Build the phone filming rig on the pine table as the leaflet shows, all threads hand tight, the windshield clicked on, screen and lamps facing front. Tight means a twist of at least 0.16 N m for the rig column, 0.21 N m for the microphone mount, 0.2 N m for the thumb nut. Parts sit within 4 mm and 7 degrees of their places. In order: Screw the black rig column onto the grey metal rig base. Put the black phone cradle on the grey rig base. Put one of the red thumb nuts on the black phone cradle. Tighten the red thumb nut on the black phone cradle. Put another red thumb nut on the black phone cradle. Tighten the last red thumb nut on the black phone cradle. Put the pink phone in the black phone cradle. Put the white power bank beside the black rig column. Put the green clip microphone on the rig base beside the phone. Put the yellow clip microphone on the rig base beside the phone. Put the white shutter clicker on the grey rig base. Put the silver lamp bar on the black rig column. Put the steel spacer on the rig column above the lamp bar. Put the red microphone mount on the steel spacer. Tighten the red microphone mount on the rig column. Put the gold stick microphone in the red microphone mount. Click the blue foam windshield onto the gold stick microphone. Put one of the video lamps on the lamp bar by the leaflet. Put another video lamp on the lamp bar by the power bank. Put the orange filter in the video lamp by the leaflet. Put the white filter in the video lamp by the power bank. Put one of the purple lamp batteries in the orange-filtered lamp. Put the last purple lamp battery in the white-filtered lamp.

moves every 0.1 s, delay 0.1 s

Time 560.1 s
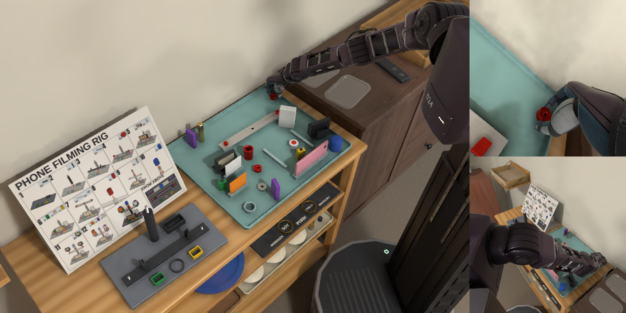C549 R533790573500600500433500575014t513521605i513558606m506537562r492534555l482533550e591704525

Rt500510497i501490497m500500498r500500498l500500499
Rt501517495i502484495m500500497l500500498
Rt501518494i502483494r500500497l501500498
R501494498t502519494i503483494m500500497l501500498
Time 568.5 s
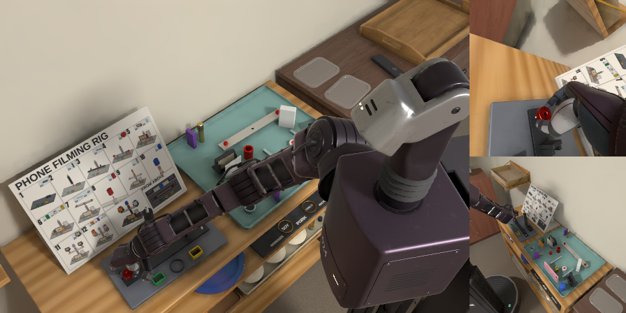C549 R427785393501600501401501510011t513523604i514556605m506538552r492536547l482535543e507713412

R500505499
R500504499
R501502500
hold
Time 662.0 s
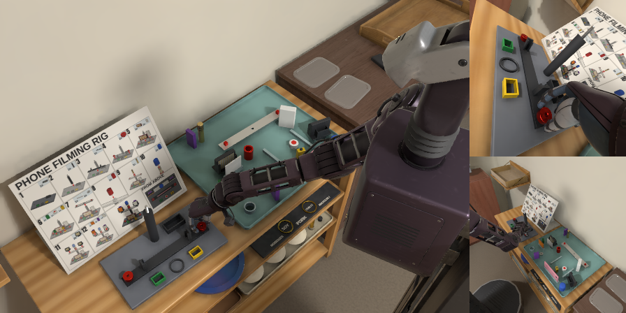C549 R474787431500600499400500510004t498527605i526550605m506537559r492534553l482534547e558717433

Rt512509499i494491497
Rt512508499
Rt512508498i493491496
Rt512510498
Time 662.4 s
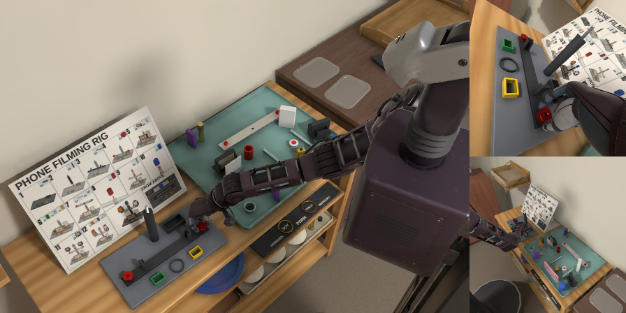C549 R474787431500600499400500510006t501526605i524550606m506537559r492534553l482534547e558717433

Rt512511497i493490496
Rt512513496i494490495
Rt512514496i495489496
Ri496488496
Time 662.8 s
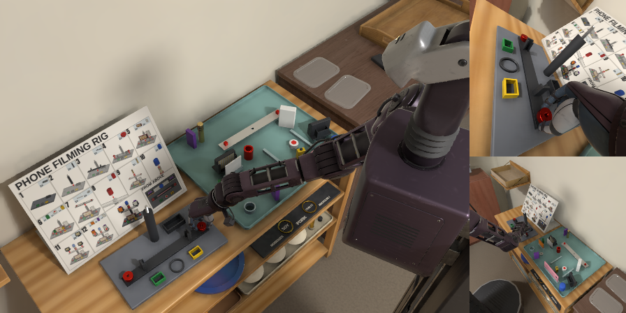C549 R474787430500600499400500510011t508522605i517554606m506537559r492534553l482534547e558717433

Rt508515495
Rt503499499i498501499
Rt501496499i499504499
Rt499496500i500504500
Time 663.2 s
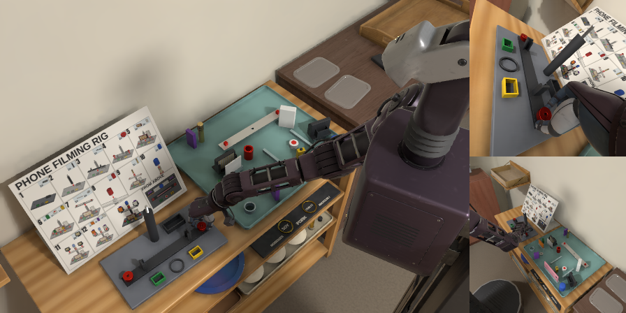C549 R474787431500600499400500510014t514521605i512557605m506537559r492534553l482534547e558717433

Rt495498500i505502500
Rt488502500i511499500
Rt485506500i514494500
Rt488508500i511493500
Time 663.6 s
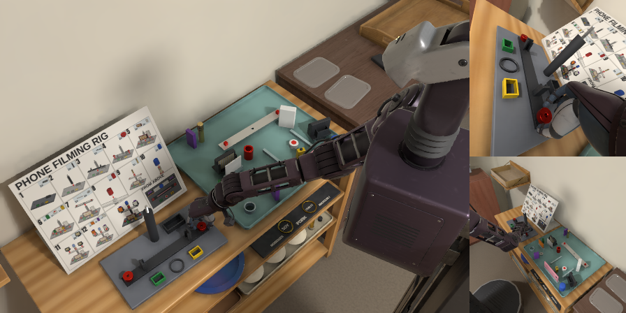C549 R474787430500600499400500510016t505519605i520559605m506537559r492534553l482534547e558717433

Rt497509500i504492500
Rt506512499i496489498
Rt510514498i492487496
Rt512509500i494490497
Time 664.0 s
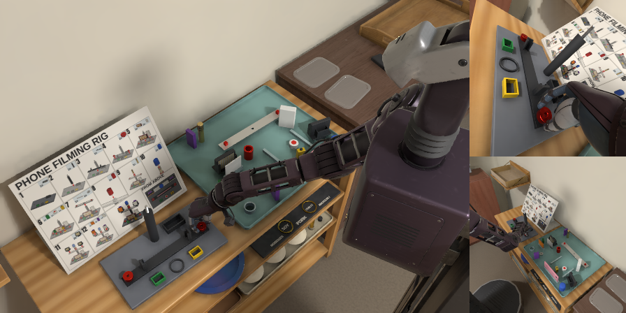C549 R474787431500600499400500510004t499527605i526550605m506537559r492534553l482534547e558717433

Rt511508499i494491497
Rt512509499
Rt512510498i494491496
Rt512511497i494491496
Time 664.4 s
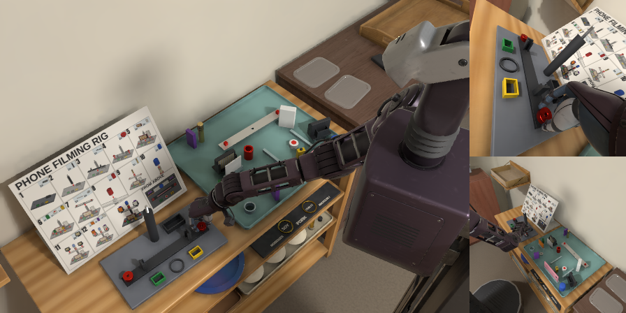C549 R474787430500600499400500510006t502525605i524551606m506537559r492534553l482534547e558717433

Rt512512496i493490495
Rt512513496i494489496
Ri495488496
Rt508515496
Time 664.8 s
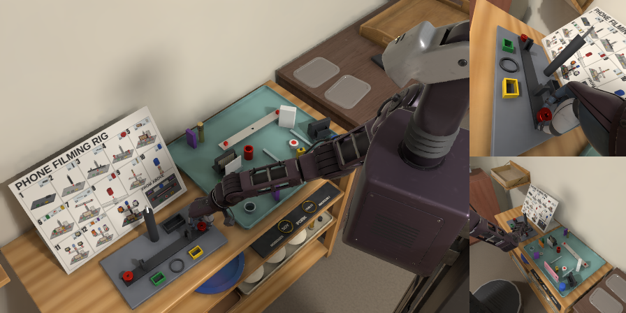C549 R474787430500600499400500510012t510522605i516555606m506537559r492534553l482534547e558717433

Rt503501499i497501499
Rt502498499i498504499
Rt501496499i499504499
Rt497497500i502503500
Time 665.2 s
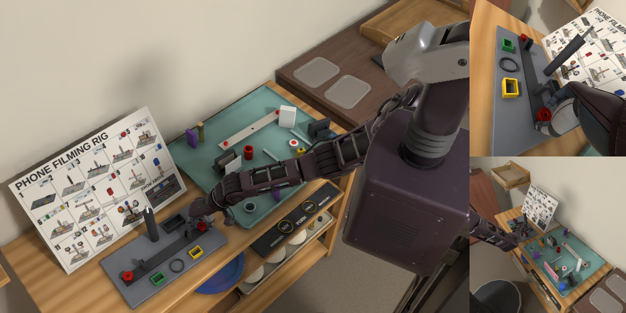C549 R474787431500600499400500510015t513520605i512558605m506537559r492534553l482534547e558717433

R500500499t491500500i509500500
Rt486505500i514496500
Rt486508500i513493500
Rt493509500i507492500
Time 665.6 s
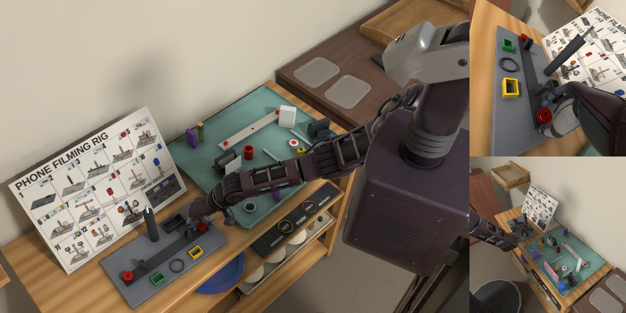C549 R474787431500600499400500510014t502520605i524558605m506537559r492534553l482534547e558717433

Rt502511500i498490499
Rt510513499i493487497
Rt511513498i493488496
Rt512508499i494491497
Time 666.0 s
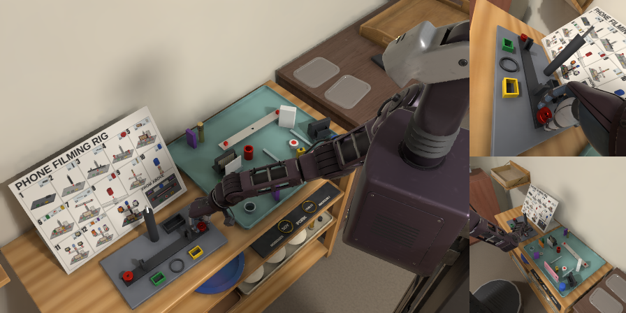C549 R474787431500600499400500510003t499528605i526550605m506537559r492534553l482534547e558717433

Rt512508499
Rt512508498i493491496
Rt512510498i493491496
Rt512511497
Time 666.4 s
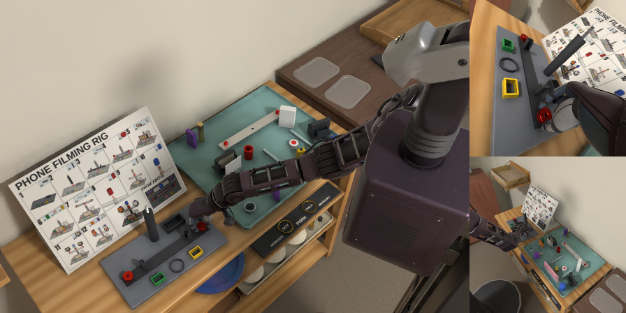C549 R474787430500600499400500510007t503524605i522551605m506537559r492534553l482534547e558717433

Rt512513496i494490496
Rt511514496
Rt510515496i496488496
hold
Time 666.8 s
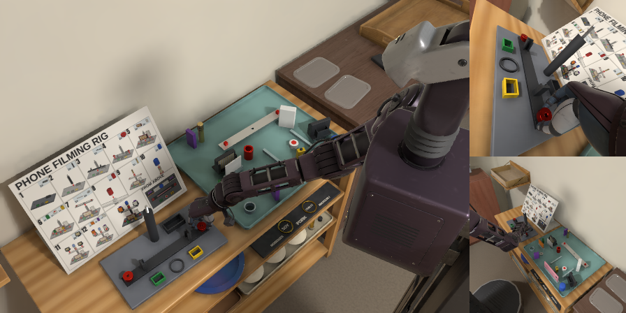C549 R474787431500600499400500510012t511522605i515555606m506537559r492534553l482534547e558717433

Rt502499499i498502500
Rt501496499i499505500
Rt499496499i501504500
Rt493499500i506502500
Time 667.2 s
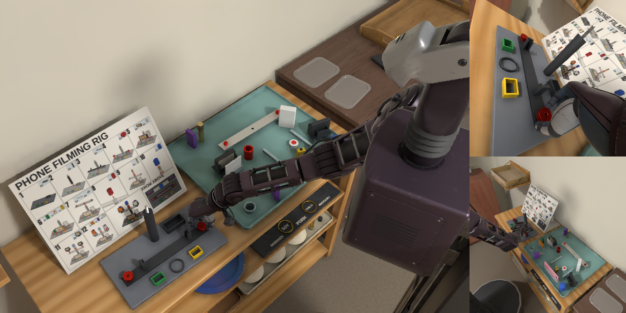C549 R474787431500600499400500510016t514519605i512559606m506537559r492534553l482534547e558717433

Rt487503500i512498500
Rt485507500i514494500
Rt490508500i510492500
Rt498510500i502491499
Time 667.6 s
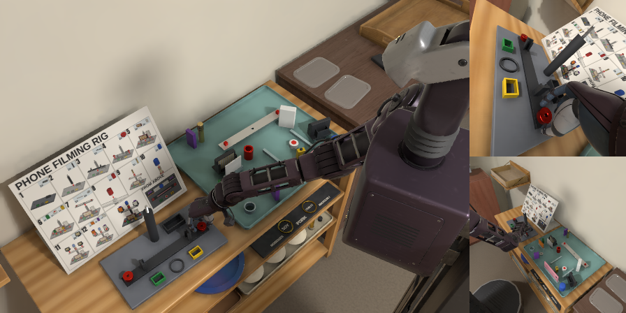C549 R474787430500600499400500510012t500522605i526556606m506537559r492534553l482534547e558717433

Rt507512499i495488497
Rt511513499i492487496
Rt512509499i494491497
Ri494491497
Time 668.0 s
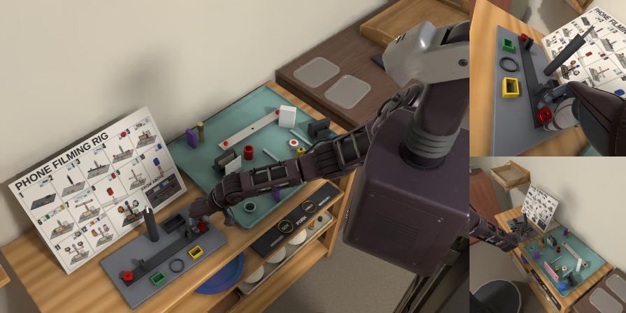C549 R474787430500600499400500510003t500527605i525550605m506537559r492534553l482534547e558717433

Rt512509498i494491496
Rt512510498i494491496
Rt512511497i493491496
Rt512512496
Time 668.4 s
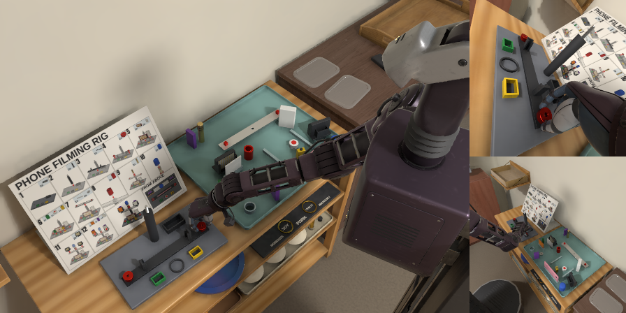C549 R474787430500600499400500510008t504524605i522552606m506537559r492534553l482534547e558717433

Rt511514496i494489496
Rt510515496
hold
Rt503500499i498501500
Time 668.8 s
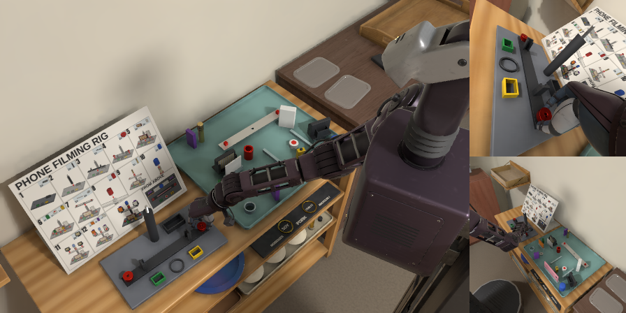C549 R473787431500600499400500510012t512522605i514555606m506537559r492534553l482534547e558717433

Rt501497499i498504500
Rt501496499i499505499
Rt496498500i503503500
Rt489501500i510500500
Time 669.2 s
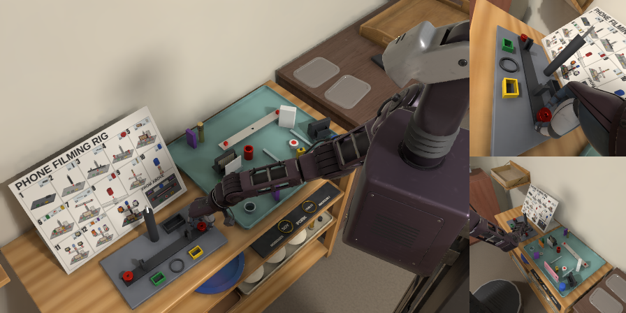C549 R474787430500600499400500510016t513519605i512559605m506537559r492534553l482534547e558717433

Rt485505500i514495500
Rt487508500i513493500
Rt495509500i505491499
Rt504512499i497489498
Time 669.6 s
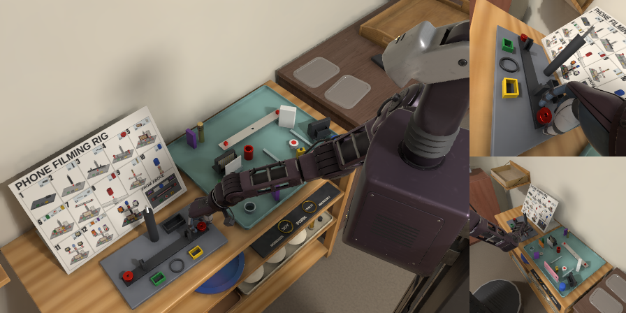C549 R474787431500600499400500510011t498523605i528555606m506537559r492534553l482534547e558717433

Rt510514499i492487497
Rt512509499
Rt512508499
Ri495491496
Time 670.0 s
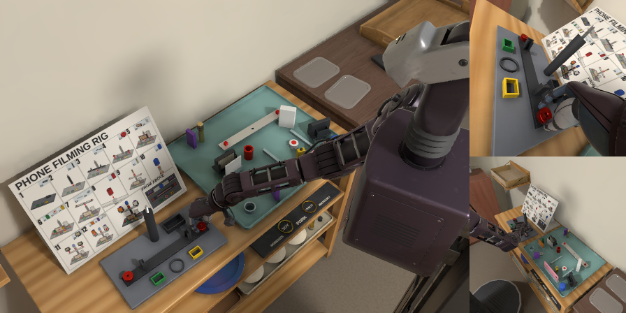C549 R474787430500600499400500510005t500527605i524550606m506537559r492534553l482534547e558717433

Rt511510498i494491496
Rt512511497i494491495
Rt512512496i493490495
Rt512513496i494489496
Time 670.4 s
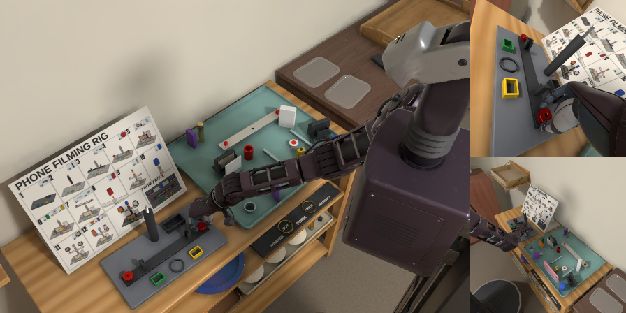C549 R474787430500600499400500510009t505523605i521553605m506537559r492534553l482534547e558717433

Ri495488496
Rt509515495
Rt504501499i498500500
Rt502498499i499503500
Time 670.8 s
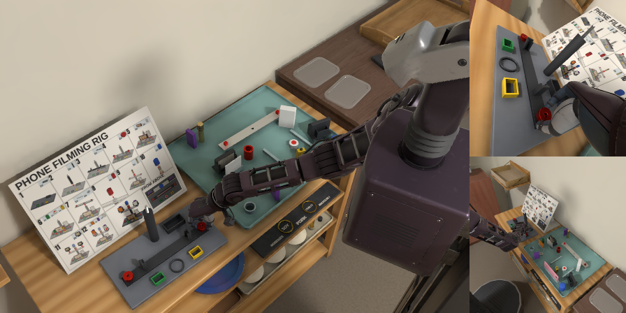C549 R474787431500600499400500510012t512522605i513555605m506537559r492534553l482534547e558717433

Rt501497500i499505500
Rt498498500i501503500
Rt492500500i507501500
Rt487503500i513496500
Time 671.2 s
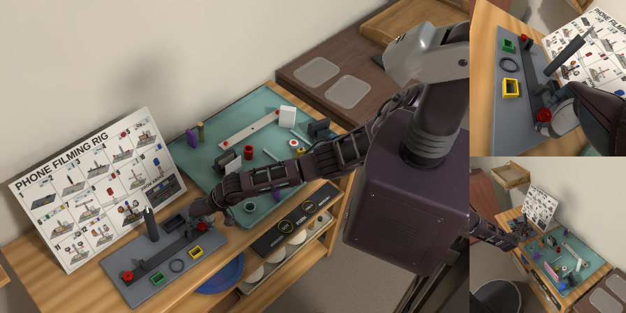C549 R474787430500600499400500510017t513519605i513560606m506537559r492534553l482534547e558717433

Rt486507500i514493500
Rt491508500i508492500
Rt500510500i500491499
Rt508513499i494488497
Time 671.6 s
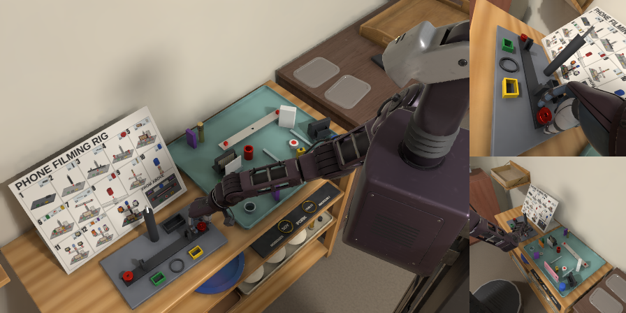C549 R474787431500600499400500510008t497525605i528553606m506537559r492534553l482534547e558717433

Rt511513498i493487495
Rt512509499i494491496
Rt512508499
Ri493491496
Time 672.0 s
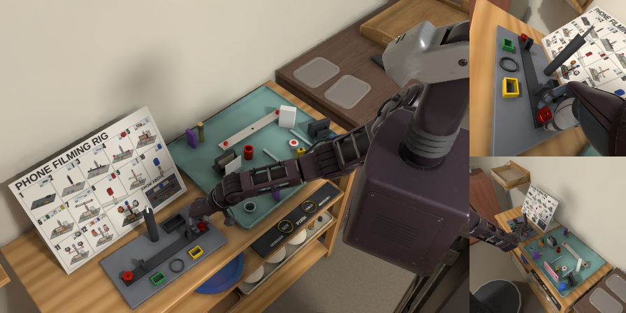C549 R474787431500600499400500510004t500527605i525550605m506537559r492534553l482534547e558717433

Rt512509498i493491496
Rt513510497i493491496
Rt514511496i494490496
Rt514512496i495489496
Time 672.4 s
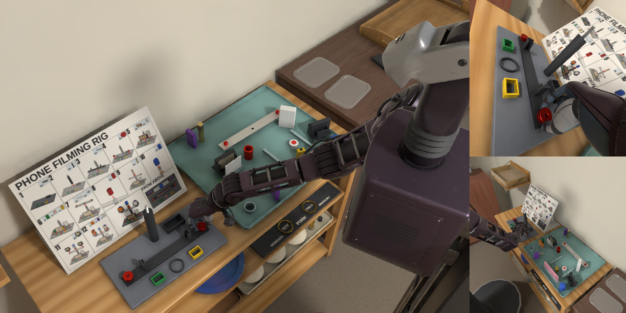C549 R474787430500600499400500510009t503524605i519553605m506537559r492534553l482534547e558717433

Ri496488496
hold
Rt507511497i499491497
Rt506503499i499499499
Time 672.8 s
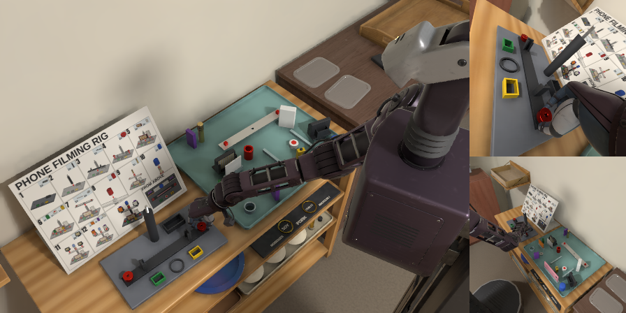C549 R473787430500600499400500510011t508522604i514555605m506537559r492534553l482534547e558717433

Rt506496500i498505500
hold
Ri499503500
Rt500499500i500502500
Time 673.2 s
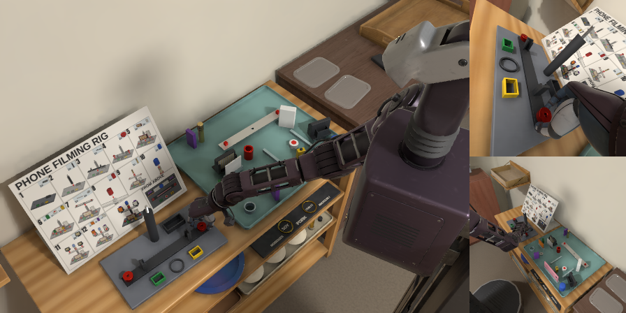C549 R474787431500600499400500510017t513519604i512559605m506537559r492534553l482534547e558717433

Ri501501500
Ri500499500
Ri500499500m500500501r500500501
Ri500501500m500500502r500500502l500500501
Ri500501500
Rt499505500i500494500m500499503r500500502l501499503
R500500499i500495500
Rt500505500i500494500
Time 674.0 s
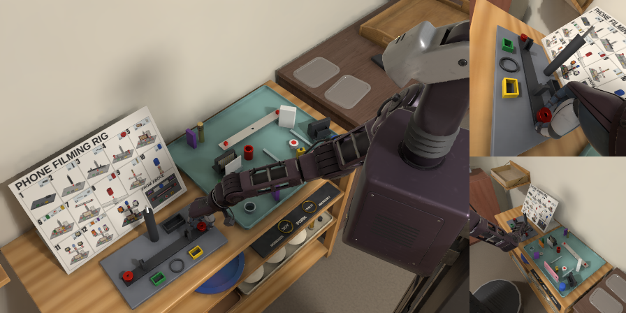C549 R474787431500600499400500510015t512520604i512558606m506537561r492534555l482533549e558717433

Rt501504499i501495499
Rt502518494i503481493m500500498r500500498l500500498
Rt504531487i506469485m500500497
R500500499500502500500t504535483i507465481r500500497
R500499500500505500500t503533485i506468483m500500497l500500498
R500499500500509500500t502526490i505474489r500500498
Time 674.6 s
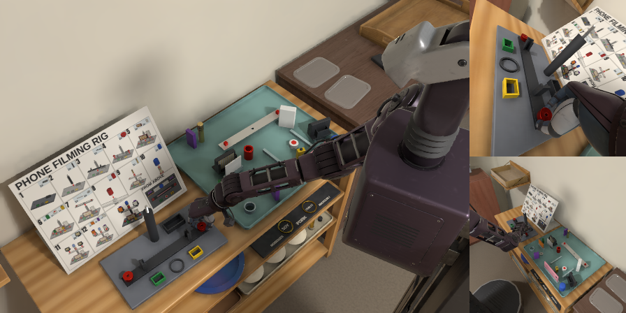C549 R474787430500600499401500511010t513523604i513555605m506536560r492534553l482533548e558717433

R500499500500511500500t501517495i503482494m500500497r499500498l501500498
R500500500500511500500r499500498l501500498
R500500500501511500500t503522493i503478492m500500497r500500498
R500500499501511500500t503517495i501483494r500500498l500500498
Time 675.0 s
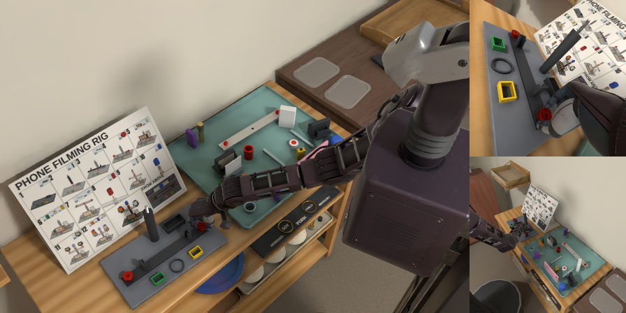C549 R473787430500600498403500523011t512522604i515555605m506536557r492534551l483533546e559719429

R501500500500512500500t504521493i502480493m500500498r500501498
R501499499500510500500t505525491i504477491m500501498r500501498l500500498
Rt506528489i505473488l500501499
Rt507531487i506470486r500501499
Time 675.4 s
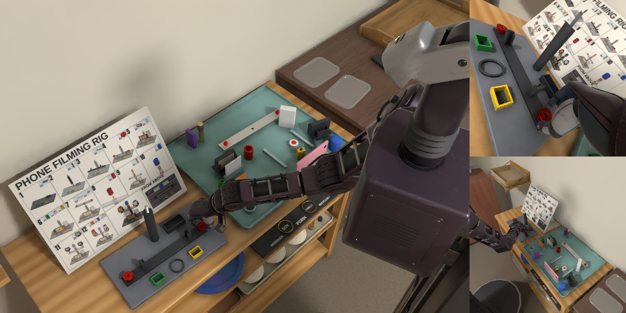C549 R473787431500600499407500538011t510522604i513555605m506537554r492535549l482533544e559721424

Rt508534484i507467483m500501499r500501499
Rt508535483i507466482l500501499
R500500499500501500500
R500500499500503500500
R500499499500506500500
R500500499500508500500
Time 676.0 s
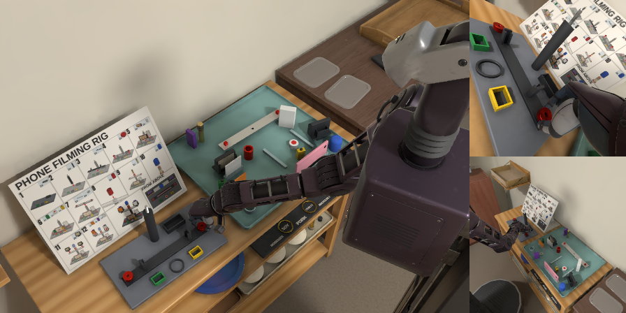C549 R474787431500600499408500540011t511523604i513555605m506538552r492536547l482535543e559721423

R500500499500509500500
R500499499500510500500
R501499500500510499500t511535483
R501500500501509499500
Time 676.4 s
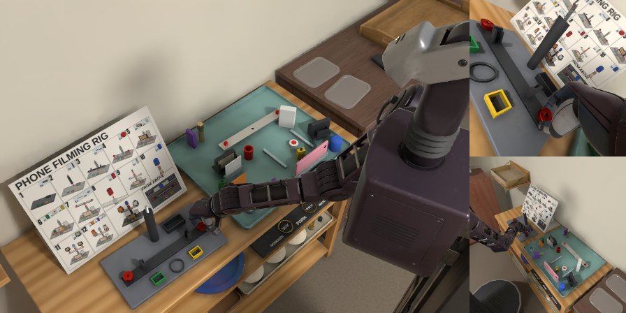C549 R473787430499600499414500550010t508523604i513555605m506538552r492536547l482535543e558722420

R501500499501509500500
hold
R501500499500503500500t512535482
hold
